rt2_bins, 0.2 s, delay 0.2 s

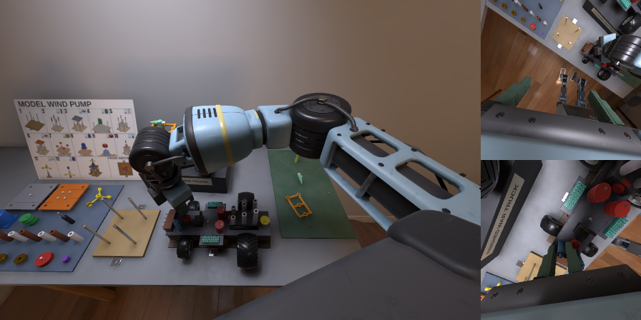R 470 43 114, 0 0 -100, -90 -43 0, 19. L 366 225 464, 0 0 -100, 0 -100 0, 110. Base. Head -20 45. Camera 189 -28 537, 67 -24 -71, -34 -94 0

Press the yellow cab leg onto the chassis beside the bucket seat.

0 128 127 142 128 128 128 210 128 128 128 128 128 128 0 128 128 128 128 128
